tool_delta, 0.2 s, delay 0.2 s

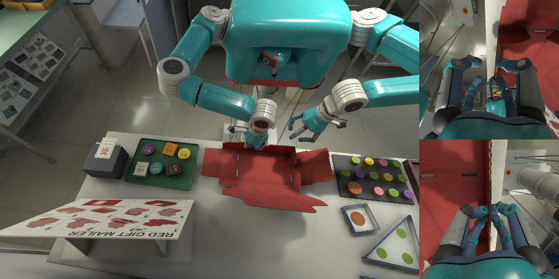R 140 675 390, 0 99 10, 79 -6 61, 0, tips 0 -6 120, 8 0 121, 0 8 121, -8 0 120. L 287 609 394, -33 94 7, 57 26 -78, 36, tips 0 25 123, 25 0 123, 0 -24 123, -25 0 123. Base. Camera 732, -3 85 52, 100 4 0

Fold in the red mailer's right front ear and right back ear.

R500500504500501500499t500524480i466500467m500466466r533502468 L467501541491512499499t500500500i500500500m500500500 B500500500
